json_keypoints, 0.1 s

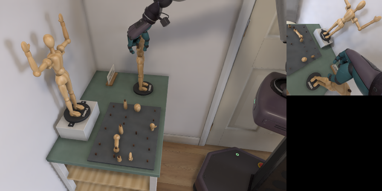R 661 129 319, 7 -18 -98, 66 75 -9, 24, tips 15 20 124, 15 74 125, 6 44 74, -10 40 66, -22 39 60. Camera 218 763 745, 41 -62 -67, -84 -55 -1
{"arm": {"points": [652.0, 151.1, 436.4, 646.2, 112.9, 320.7, 675.1, 145.9, 316.7], "thumb": [15.3, 19.6, 124.4], "index": [15.2, 73.5, 125.0], "middle": [6.2, 43.6, 74.2], "ring": [-9.7, 40.5, 65.8], "little": [-21.6, 39.3, 59.8]}}

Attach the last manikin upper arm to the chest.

{"arm": {"points": [631.9, 204.7, 403.4, 627.0, 166.9, 287.5, 657.0, 198.8, 284.1], "thumb": [15.3, 19.7, 124.4], "index": [15.1, 73.5, 124.9], "middle": [6.1, 43.5, 73.7], "little": [-21.3, 39.4, 59.1]}}
